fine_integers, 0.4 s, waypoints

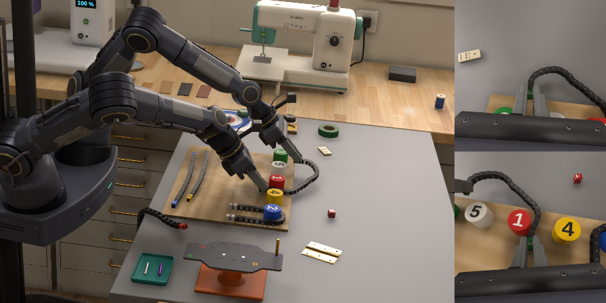R 604 28 908, 60 26 -76, 41 -91 1, 9. L 662 189 925, 66 12 -74, 17 -98 0, 9. Camera 901 -1647 1789, -21 88 -42, 96 26 7
60407,2828,90764,-27575,-5967,-10253,875,66230,18939,92544,-28670,-2511,-10974,861

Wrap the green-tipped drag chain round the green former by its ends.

60417,2598,93725,-27429,-6052,-10267,0,66011,19196,94673,-28725,-2325,-10987,0
